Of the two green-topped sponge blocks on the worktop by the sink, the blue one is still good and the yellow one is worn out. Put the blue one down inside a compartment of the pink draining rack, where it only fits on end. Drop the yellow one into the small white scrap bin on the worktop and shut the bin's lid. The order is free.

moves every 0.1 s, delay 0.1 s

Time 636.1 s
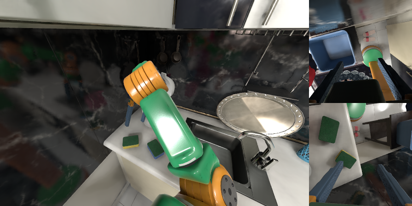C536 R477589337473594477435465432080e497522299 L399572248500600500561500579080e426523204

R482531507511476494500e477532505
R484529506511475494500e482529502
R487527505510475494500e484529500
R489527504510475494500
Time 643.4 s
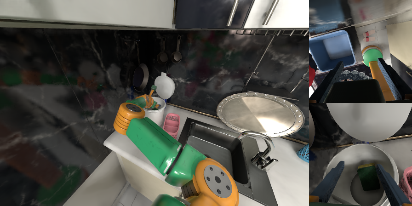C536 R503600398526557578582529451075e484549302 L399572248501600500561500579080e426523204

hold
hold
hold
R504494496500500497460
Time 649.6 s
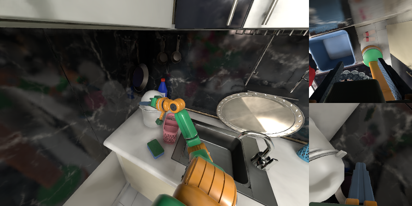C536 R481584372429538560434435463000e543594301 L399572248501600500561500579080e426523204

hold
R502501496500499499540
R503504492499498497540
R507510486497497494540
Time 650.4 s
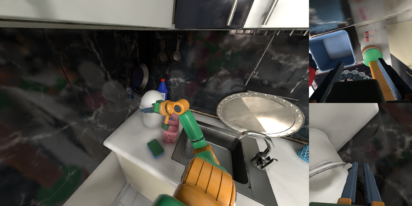C536 R486592361432555549427444462023e548594298 L399572248501600500561500579080e426523204

R519530462491491478540
R519531463491491477528
R521530466492492476500
R522530468492493476500
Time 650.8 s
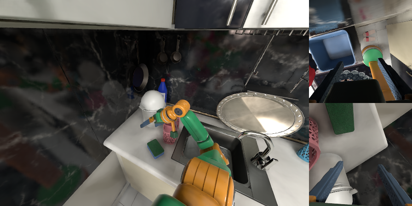C536 R494605345450580533416465458080e553590297 L399572248501600500561500579080e425523204

R522529469493494476500e511481507
R521527472495494478500e511478508
R519523476495495481500e507481509
R516517481496496486500e503483509
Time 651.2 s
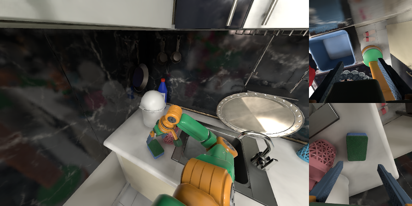C536 R503618334478595523413491452080e558584299 L399572248501600500561500579080e425523204

R511511487498497491500e502486507
R506506492499498495500e500490506
R503502496499499498500
hold
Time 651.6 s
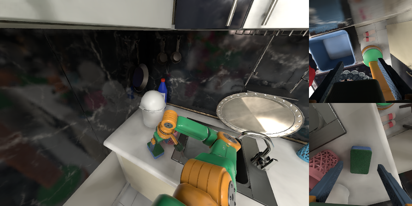C536 R507622329489597519414500449080e560579300 L399572248501600500561500579080e425523204

hold
R501503497
R502508496
R502514495
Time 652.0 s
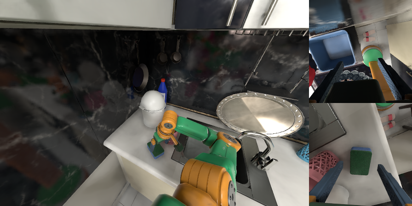C536 R507623329489598519414500449080e560579300 L399572248501600500561500579080e425523204

R502518494
R502522495
R502524497
R501523499
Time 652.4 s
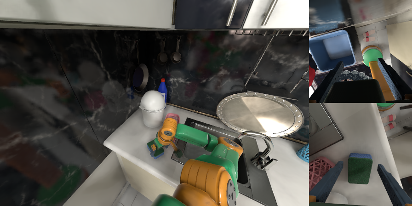C536 R507632327489598519414500449080e561582297 L399572248501600500561499579080e425523204

R500521500
R500515500
R500509499
R500504498
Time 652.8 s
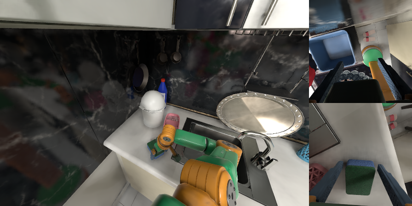C536 R507641328489598519414500449080e561584295 L399572248501600500561500579080e425523204

hold
hold
R501500499500500500471
hold
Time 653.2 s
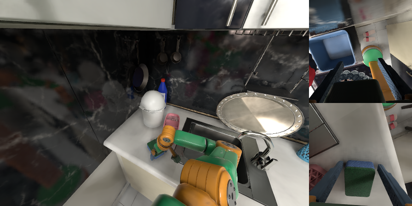C536 R507641328489598519414500449078e561584295 L399572248501600500561500579080e425523204

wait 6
R501500499
hold
hold
R502495499
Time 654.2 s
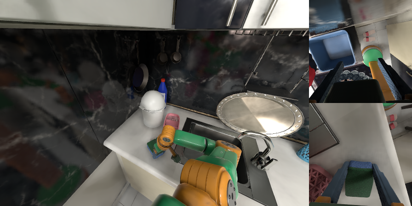C536 R507641328489598518414500449052e561584295 L399572248501600500561500579080e425523204

R501490499501499500500
R499485499502497499500
R498482500503494497500
R496481504505489495500
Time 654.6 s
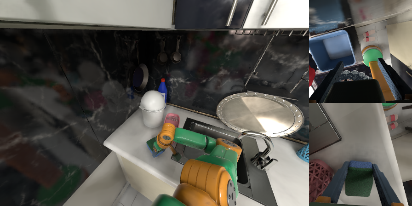C536 R506636328490597520415502447052e561583296 L399572248501600500561500579080e425523204

R494482506507484493500
R494483509510481492500e490475523
R495485512511479490500e490473522
R497485514511478489500e488471520
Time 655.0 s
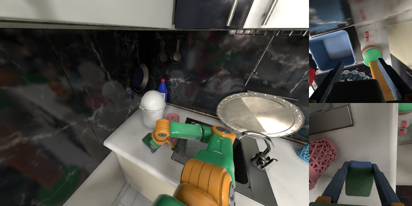C536 R504628332495595530433519428052e558575304 L399572248501600500561500579080e426523204

R499484516511479489500
R501482518511479489500
R503480519511479488500
R505479519511480487500
